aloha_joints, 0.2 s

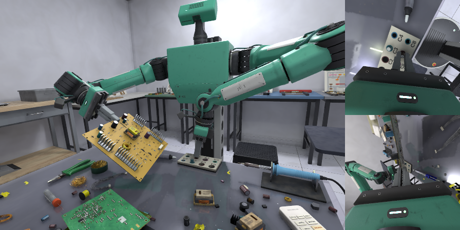R joints 65 48 -63 95 120 -71 28, 593 -141 202, -14 79 -60, 9 -59 -80, 2. L joints 92 35 -119 128 69 -55 18, 403 83 35, 4 -21 -98, -99 -17 0, 11. Torso joints 567. Base. Camera 1018 289 333, -88 -44 -21, -43 90 -5
[1.611, 0.609, -2.086, 2.234, 1.205, -0.965, 0.307, 0.10, 1.136, 0.832, -1.097, 1.650, 2.089, -1.242, 0.490, 0.02, 0.567, 0.000, 0.000, 0.000]

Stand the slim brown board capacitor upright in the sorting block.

[1.638, 0.500, -2.096, 2.186, 1.293, -1.078, 0.333, 0.00, 1.133, 0.834, -1.094, 1.651, 2.096, -1.238, 0.485, 0.00, 0.567, 0.000, 0.000, 0.001]
